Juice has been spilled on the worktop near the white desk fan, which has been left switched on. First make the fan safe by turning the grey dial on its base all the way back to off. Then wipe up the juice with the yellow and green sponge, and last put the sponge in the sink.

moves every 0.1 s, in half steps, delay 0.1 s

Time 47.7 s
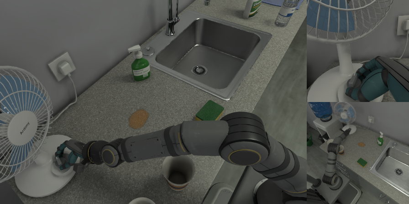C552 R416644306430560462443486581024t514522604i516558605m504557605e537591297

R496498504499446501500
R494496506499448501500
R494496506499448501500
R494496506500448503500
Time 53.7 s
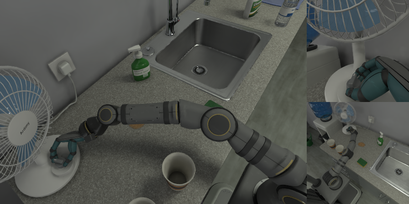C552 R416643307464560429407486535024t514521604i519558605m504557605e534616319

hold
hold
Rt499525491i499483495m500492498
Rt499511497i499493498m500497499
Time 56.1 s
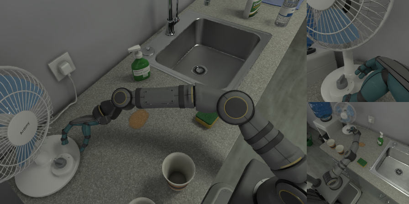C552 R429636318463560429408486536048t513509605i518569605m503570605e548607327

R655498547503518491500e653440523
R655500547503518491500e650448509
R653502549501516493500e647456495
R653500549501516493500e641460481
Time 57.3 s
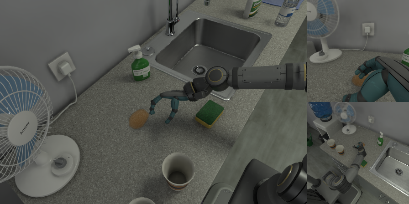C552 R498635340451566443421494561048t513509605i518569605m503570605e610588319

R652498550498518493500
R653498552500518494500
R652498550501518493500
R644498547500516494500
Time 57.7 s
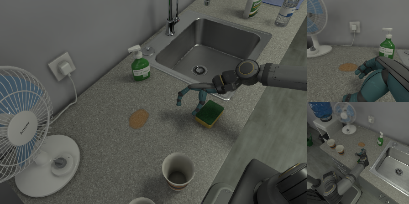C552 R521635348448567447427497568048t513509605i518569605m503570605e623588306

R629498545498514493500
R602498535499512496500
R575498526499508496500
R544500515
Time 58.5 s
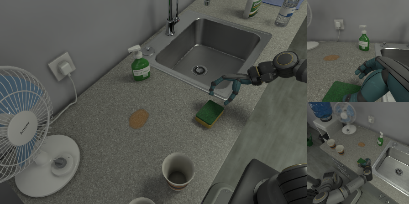C552 R547635356446570453434500575048t513509605i518569605m503570605e631590294

hold
hold
R496500501
R494500500
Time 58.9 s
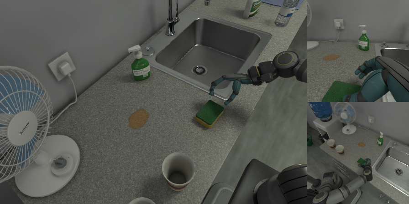C552 R547635356446570453434500575048t513509605i518569605m503570605e631590294

hold
hold
hold
hold
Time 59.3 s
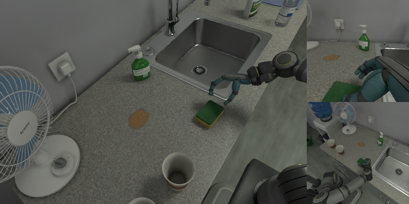C552 R546635356446570453434500575048t513509605i518569605m503570605e631590294

R494508497t500496500i500504500m500504500
R490518493t500490500i500510500m500510500
R481538485t500485500i500515500m500515500
R476554479i500510500m500513500
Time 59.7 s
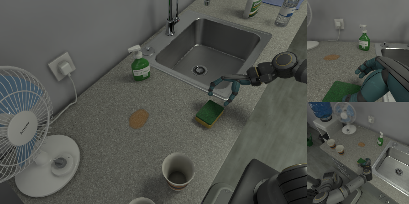C552 R546635356446570453434500575055t513505605i518573606m503573605e631590295

R473566476t500492499i500507499
R474568478
R480558483
R486546489
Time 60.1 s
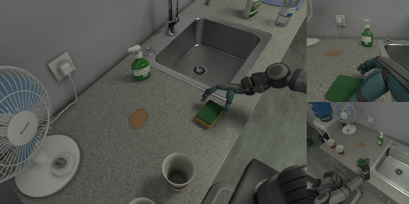C552 R542644352446570452434500575079t512493604i518585605m503586605e632592296

R491528494i500501500
hold
hold
hold
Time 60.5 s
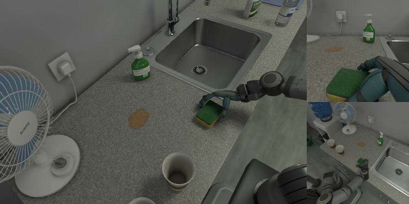C552 R541650351446570453434500575081t512492604i518586605m503586605e632593298

hold
Rt500505500i500496500m500497500
Rt500511500i500490500m500491500
Rt500514500i500487500m500488500
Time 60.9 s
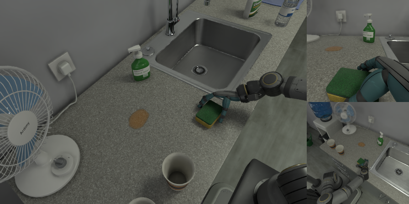C552 R541650351446570453434500575080t513493604i518585605m503586605e632593298

Rt500513500i500488500m500488500
Rt500507500i500489500m500488500
Rt500506500i500494500m500493500
Rt500507500i500495500m500495500
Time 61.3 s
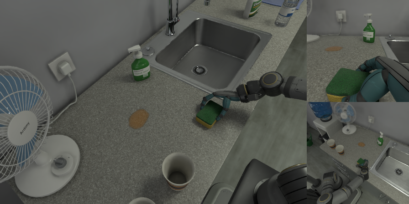C552 R541650351446570453434500575055t513505604i518572605m503573605e632593298

Rt500502500i500499500m500499500
Rt500510500i500494500m500497499
Rt501518499i500489499m500494499
Rt501524497i500486498m500492498
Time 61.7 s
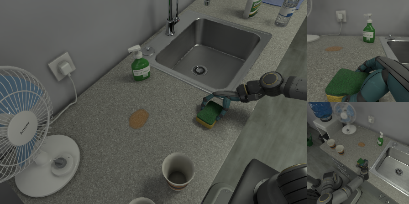C552 R541650351446570453434500575052t513506604i518570605m503571605e632593298

R499492501t501522497i500486498m500491499
R497478500t501519496i500488498m500491499
R492454500t500512498i500491499
R479436499500498500500t500507499i500494500
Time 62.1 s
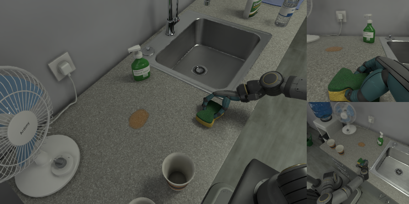C552 R541649351446570453434500575032t514519604i518561605m503566605e632593298

R446434495500496500500t499504500i500496500m500495500
R412444490500492500500t499503500i500497500
R382464486499488501500t499503500
R363480484499486501500i500498499
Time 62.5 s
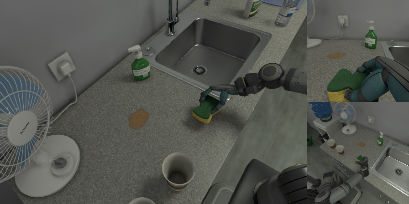C552 R535640350447570452433500574034t513516605i518560605m503564605e629589298

R355492482499486501500t500504499
R353498482500486500500m500497499
R351500481500486500500t500505499i500498500
R351500481500486500500
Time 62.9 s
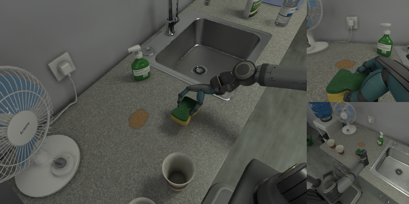C552 R515638348451569447427501569038t513512605i518561605m503564606e618586310

R351502481501486501500t500506500
R357506484501488501500
R377524486501490501500t500506500
R404540490500492500500
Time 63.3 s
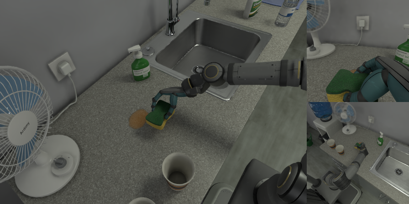C552 R493638345455569444422501563040t513511605i518563605m503565605e602586321

R439548494
R467544496
R487530499
hold
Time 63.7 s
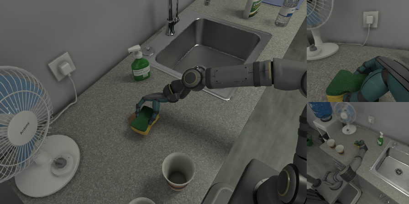C552 R480644343457569442420501560040t512511605i518563605m503565605e591589328

hold
hold
hold
hold
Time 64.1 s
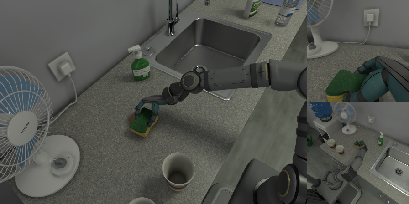C552 R480646343457569442420500560040t512511605i518563605m503565605e591590328

hold
hold
R501500501
hold
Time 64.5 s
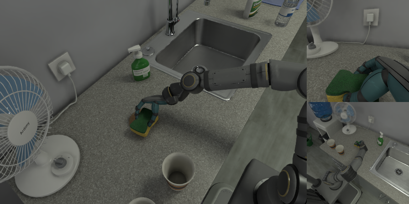C552 R480646343457569442420500560040t512511605i518563605m503565605e591590328

hold
hold
R500510500
R499520501
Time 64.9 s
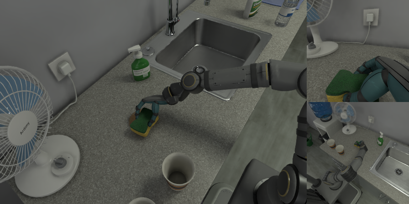C552 R480646343457569442420500560040t512511605i518563605m503565605e591590328

R490530507
R479532516
R462524527
R448516539
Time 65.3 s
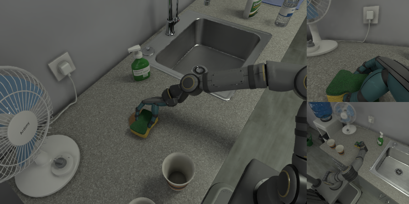C552 R479649344457569442420500560040t512511605i518563605m503565605e590592330

R438508546m500497500
R433504552t499507499
R437502553
R447502555
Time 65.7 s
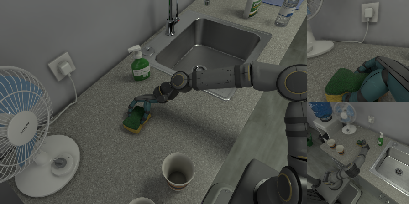C552 R471651350457569442420501560041t514510605i518563605m503564606e582596334

R470502551
R498502545
R526502525
R548502505
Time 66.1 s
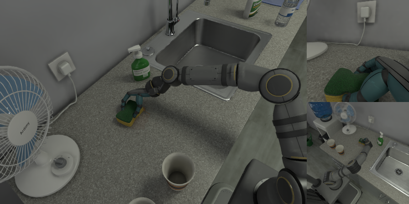C552 R465651358457569442420501560041t514509605i518563606m503564606e574601336

R562500482
R569500466
R570500454
R569498450
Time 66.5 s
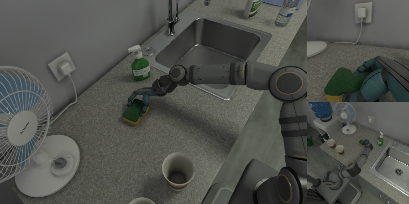C552 R473651357457569442420500560041t514510605i518563606m503565606e582598335

R560482455
R550460465
R541430490501504499500
R536412515500512497500
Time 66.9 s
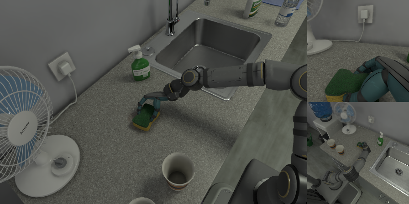C552 R482649350457570443420500560041t513510605i518563606m503565606e591593331

R545420552501526496500
R558440584500538494500
R569462606498546493500
R574478616498550493500
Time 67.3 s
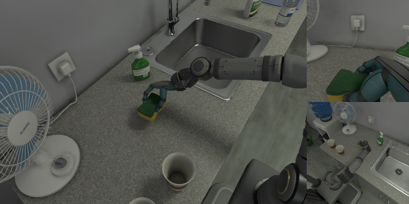C552 R488637356452571448427501568041t513510605i518563606m503565606e595586323

R572486615498550493500
R567490607498546493500
R552492584500538494500
R538494562499528496500
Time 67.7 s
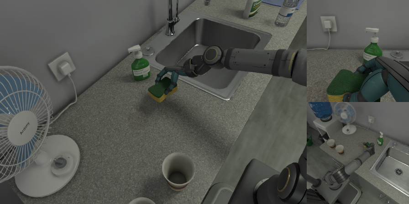C552 R499634373443572460446504584041t513510605i518563606m503565606e596582318

R522498535500516497500
hold
hold
hold
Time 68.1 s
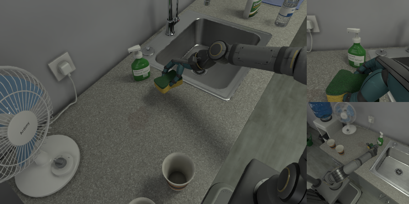C552 R504634381440573467457505590041t513510605i518563606m503565606e595581317

hold
hold
hold
hold
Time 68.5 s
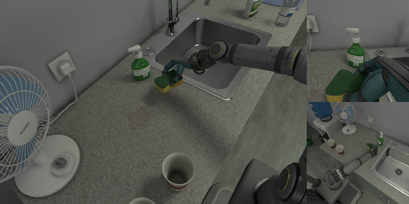C552 R504634381440573467457505590041t513510605i518563606m503565606e595580316

R499500499
hold
hold
hold
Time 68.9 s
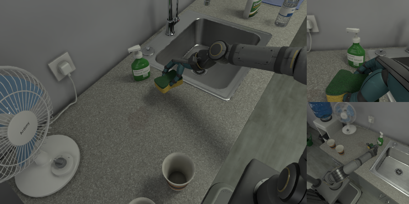C552 R504634381440573467457505590041t513510605i518563606m503565606e595580316

R504498510500504500500
R513498524499510499500
R529496548499520499500
R543494570499532496500
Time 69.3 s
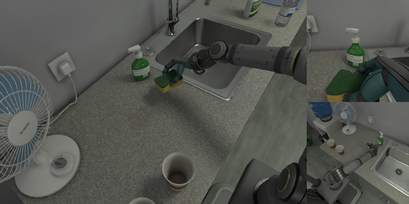C552 R504634382440573468458505591041t513510605i518563606m503565606e595580316

R558492593497542494500
R565490608497548494500
R572490618496552493500
R574490622496554493500
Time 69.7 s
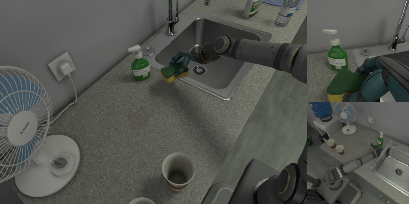C552 R512633394436574478476508597041t513510605i518563606m503565606e592580316

R575492623496554493500
R575496623496554493500
R575508623494554494500e465534544
R572524623494554494500e465546553
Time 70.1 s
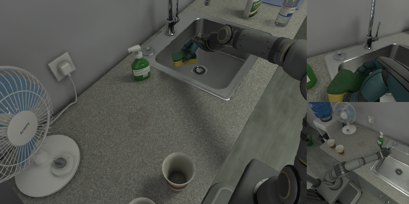C552 R523632413435576494503511599041t513510605i518563606m503565606e587582319

R564550615496550496500
R555576604496544496500
R541604584497534497500
R526622565497524497500
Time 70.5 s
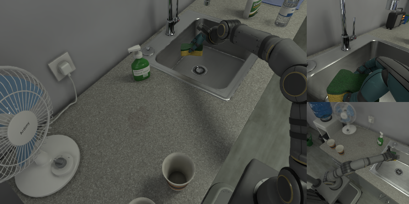C552 R533637431437577508529514595041t513510605i518563606m503565606e582589328

R513636546
R503642531
R499644521
R496644516501502499500
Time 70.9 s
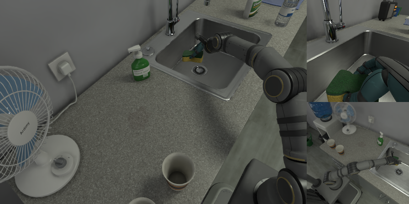C552 R537656440439578514539515591041t513510605i518563606m503565606e578600336

R496640513
R496632513
R499614510
R499592507
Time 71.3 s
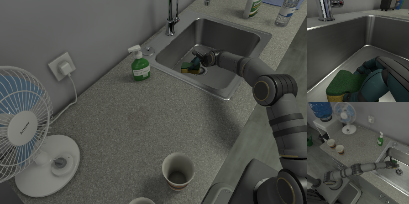C552 R536678443439578514540514591041t513510605i518563606m503565606e577611341

R497568503
R499550501
R499530499
hold
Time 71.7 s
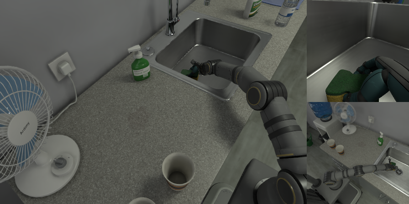C552 R536690444439578514540514591041t513510605i518563606m503565606e576619343

hold
hold
R500502500
hold
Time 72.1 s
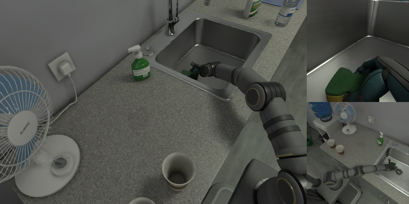C552 R536692444439578515540514591041t513510605i518563606m503565606e576620343

Rt500506500i499498500
Rt500500501i500504501m500502500
Rt500490501i500515501m500513500
Rt500484499i500519500m500520499
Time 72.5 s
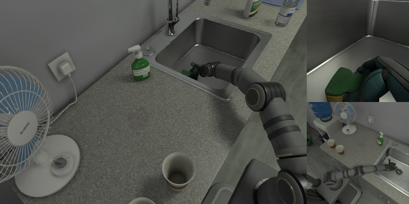C552 R536692444439578515540514591043t513509605i518564606m503565606e576621343

Rt500485499i500517499m500519499
Ri500512498m500513499
Rt500496499m500505499
Ri500502500
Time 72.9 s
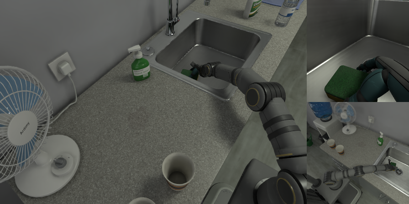C552 R536692444439578515540514591081t513492604i518585606m503586606e576621344

R500496500m500499500
R500488500
R500474500
R500450500
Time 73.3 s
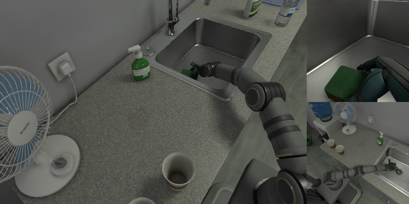C552 R536692444439578515540514591081t513492604i518585606m503587605e576620343

R500422497501500501500
R503396489506500503500
R507376479510500504500
R509364467513500504500
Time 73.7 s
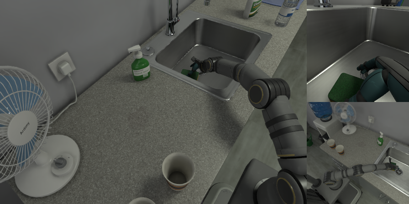C552 R536683443439578515540513591081t513492604i518585606m503587605e576614342

R511356460516500507500
R512356456516502507500
R512358456517500508500
R511368460516500507500
